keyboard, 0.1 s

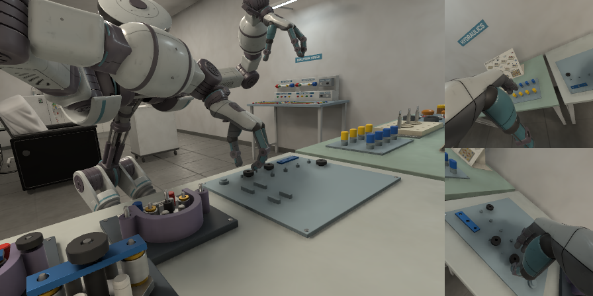R 53 198 677, 1 100 0, 78 -1 -62, 37, tips 21 29 153, 34 87 155, 9 87 155. L 248 -106 1103, 0 100 0, -83 0 55, 119, tips 22 14 152, 30 -130 154, 6 -130 154. Camera 241, -2 23 97, 100 7 0

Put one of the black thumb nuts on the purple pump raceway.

R> f6
